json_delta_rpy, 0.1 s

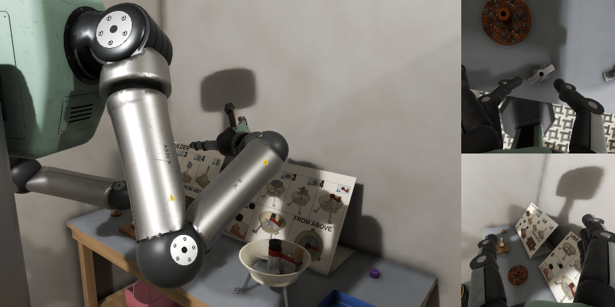R 433 -262 409, 76 64 -7, 64 -72 26, 126, tips 0 -75 145, 23 74 147, 0 74 147, -23 74 147. L 375 -169 77, 44 -11 -89, -27 -96 -1, 49, tips 0 34 145, 23 -102 129, 0 -33 147, -23 -102 129. Base. Camera -503 -610 621, 92 31 -25, 32 -95 0

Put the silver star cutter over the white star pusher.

{}
